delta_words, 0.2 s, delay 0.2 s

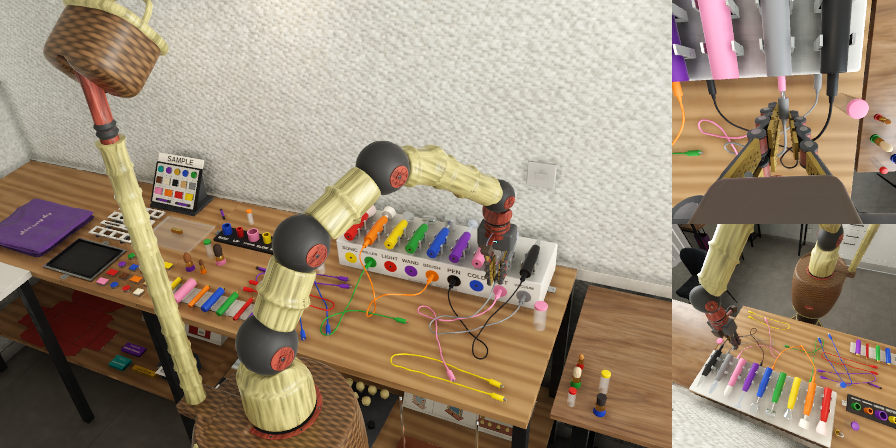R 307 1178 1390, 3 100 8, 89 1 -46, 13. Base. Camera 1319, -6 57 82, 99 11 0

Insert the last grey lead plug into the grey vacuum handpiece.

R right 2 down 6 away 5 tipaway 0 close 12 B500500500
